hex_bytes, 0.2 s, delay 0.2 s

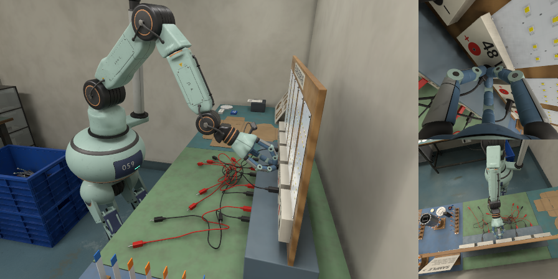R 206 383 673, 84 50 -22, 2 -43 -90, 4, tips 0 -12 145, 4 1 142, -11 7 146. Base. Camera 556, 0 40 92, 100 1 0

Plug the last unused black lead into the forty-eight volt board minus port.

7F88057FA800800800EE88007C98328438248477BE81D84E800800800
